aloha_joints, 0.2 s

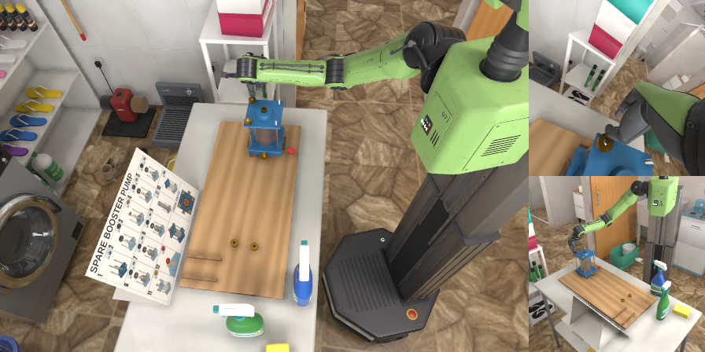R joints 21 40 74 -105 97, 440 -560 212, 1 0 -100, -42 -91 0, 10, tips 23 32 122, 15 72 126, 7 44 74, -10 40 66. Torso joints 909. Base. Camera 531 427 1169, -5 -54 -84, -98 19 -7
[0.373, 0.696, 1.284, -1.831, 1.685, 0.11, 0.023, 0.032, 0.122, 0.015, 0.072, 0.126, 0.007, 0.044, 0.074, -0.010, 0.040, 0.066, 0.909, 0.000, 0.000, 0.000]

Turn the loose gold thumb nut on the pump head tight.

[0.348, 0.683, 1.333, -1.838, 1.657, 0.18, 0.009, 0.025, 0.123, 0.015, 0.071, 0.126, 0.007, 0.044, 0.074, -0.010, 0.040, 0.066, 0.909, 0.000, 0.000, -0.001]
